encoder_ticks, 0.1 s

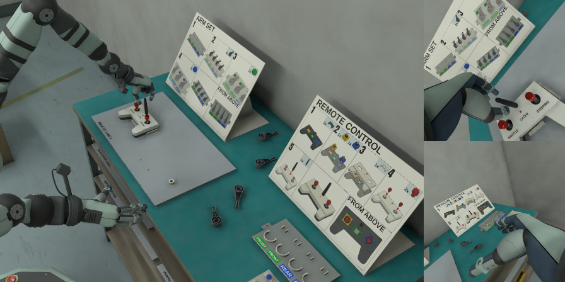R joints 144 58 45 134 28 28 34, 511 -128 263, 41 82 -40, 86 -50 -13, 81, tips 13 -10 103, 18 89 104, 3 90 105, -11 90 102. L joints 146 18 -32 112 -5 8 -1, 473 474 99, 1 2 -100, -85 -53 -2, 17, tips 13 -19 105, 13 -60 105, 5 -36 62, -8 -34 55. Torso joints 687. Base. Camera 715 -875 1099, -1 75 -66, 100 1 0
3684,2703,2563,3576,2367,2372,2435,81,13,-10,103,18,89,104,3,90,105,-11,90,102,3705,2255,1688,3319,1987,2143,2033,17,13,-19,105,13,-60,105,5,-36,62,-8,-34,55,687,0,0,2048

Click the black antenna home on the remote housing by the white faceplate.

3684,2703,2563,3577,2368,2372,2435,81,13,-10,103,18,89,104,3,90,105,-11,90,102,3730,2245,1680,3314,1986,2103,2033,17,13,-19,105,13,-59,105,5,-36,62,-8,-34,55,687,0,0,2048
